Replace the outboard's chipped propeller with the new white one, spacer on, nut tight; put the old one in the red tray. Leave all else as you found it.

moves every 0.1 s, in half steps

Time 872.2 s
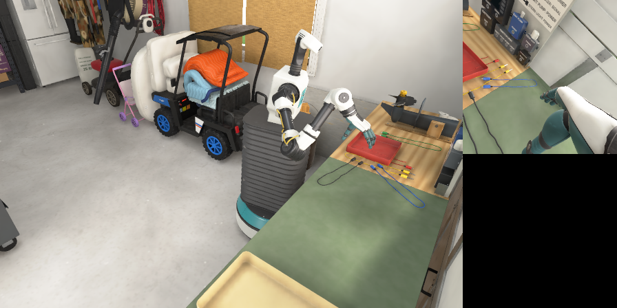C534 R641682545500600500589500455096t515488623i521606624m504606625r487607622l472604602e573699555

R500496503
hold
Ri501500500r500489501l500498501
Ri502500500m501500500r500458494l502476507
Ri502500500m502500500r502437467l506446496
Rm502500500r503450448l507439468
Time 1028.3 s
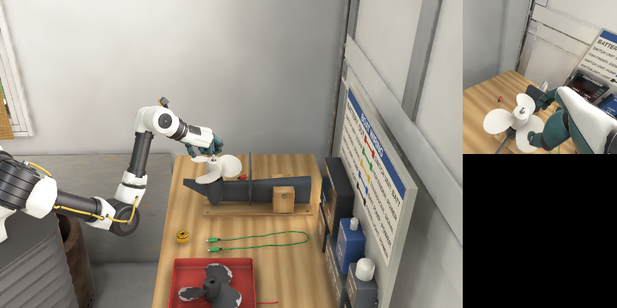C532 R477701573510595530597485516053t515514624i524582626m506582625r490541565l479539559e415723521

R438532398488484486500t500506500i500496500m500497500r499500500
R442546406484482490500t500499500i500499500m500500501r500500501
R448568416482482494500t500498500m500499500
R456584430480480500500
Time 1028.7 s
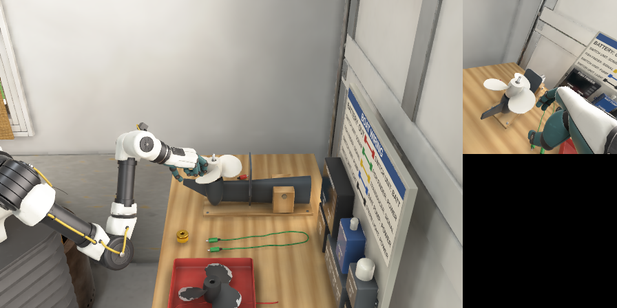C532 R466712553515597521593479530049t515515624i524579626m506580625r490541566l478539559e414734497

R464598444478482506500
R472606458478482510500
R478612468478482514500
R482612472478482514500
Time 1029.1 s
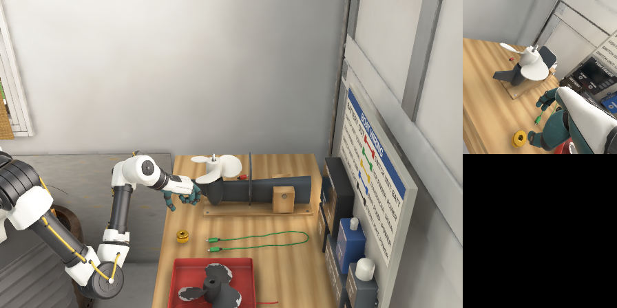C532 R461733544506599508590491544050t515514624i524579626m506580625r490541566l478539559e412737473

R484592478482486512500
R488570484486490508500
R492536492492494504500
R496514498
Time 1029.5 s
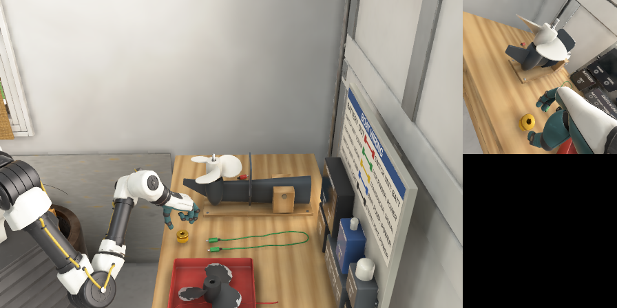C532 R459745540501600500587500550050t515514624i524579626m506580625r490541566l478539559e408738465

hold
hold
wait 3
R498496504
hold
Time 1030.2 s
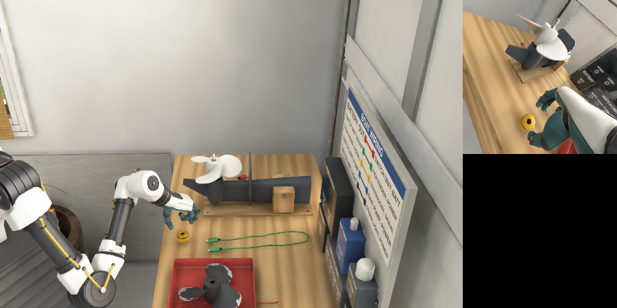C532 R459745540501600500587499550050t515514624i524579626m506580625r490541566l478539559e408738465

hold
hold
R498516500t500501500i500499500
R500534500500500502500
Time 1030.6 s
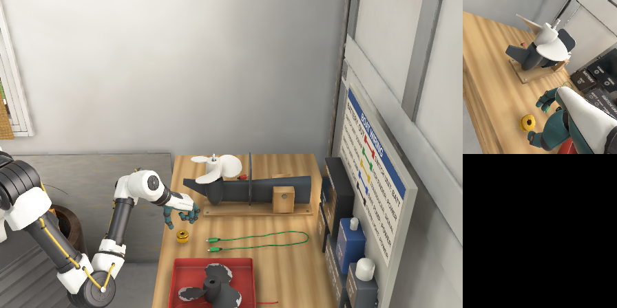C532 R459746541501600500587499550050t515514624i524579626m506580625r490541566l478539559e407738466

R500542500t500506500i500497500m500498500r500500499
R500536500t500502500i500498500m500497500r500499500
R498532500t500507499i500496499m500496499r500500499
R496528500t500499500i500499500m500499500r499500500
